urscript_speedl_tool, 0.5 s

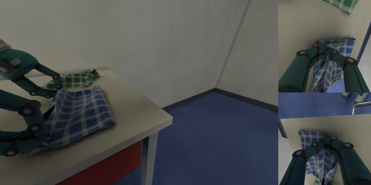R -187 140 114, 44 86 25, -75 51 -43, 0, tips 0 -10 146, 12 3 146, -12 3 147. L -293 141 298, 45 86 26, 75 -52 42, 0, tips 0 10 145, 12 -3 147, -12 -3 146. Base. Head 0 26. Camera 976, 0 44 90, 100 0 0

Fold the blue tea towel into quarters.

speedl(in_tool([0.000, 0.002, -0.002, -0.14, 0.00, 0.00]), a=5) # right
rq_move(255) # right
set_thumb([0.000, -0.023, 0.005]) # right
set_index([0.000, 0.025, 0.005]) # right
set_middle([0.000, 0.027, 0.005]) # right
speedl(in_tool([0.000, -0.001, -0.002, 0.14, 0.00, 0.00]), a=5) # left
rq_move(255) # left
set_thumb([0.000, 0.024, 0.006]) # left
set_index([0.000, -0.028, 0.006]) # left
set_middle([0.000, -0.025, 0.005]) # left
set_base([0.000, 0.000, 0.000])
set_head([0.00, 0.00])
